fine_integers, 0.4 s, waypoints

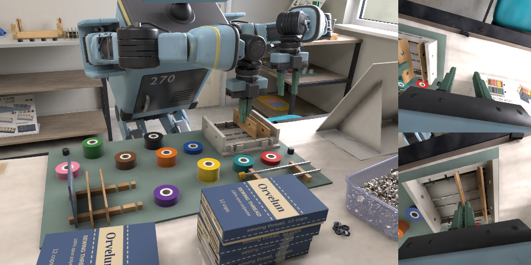R 449 68 75, 5 0 -100, 16 99 0, 3. L 426 254 127, 16 -3 -99, 16 99 0, 40. Base. Camera 1150 -496 454, -78 45 -44, 49 87 2
44890,6788,7503,2462,30812,-2,286,42559,25365,12658,2369,29665,-198,4042,0,0,0

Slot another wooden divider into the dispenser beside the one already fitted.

44826,6759,6951,2447,31224,-36,0,42568,25358,12659,2369,29667,-201,4042,-8,-8,-1
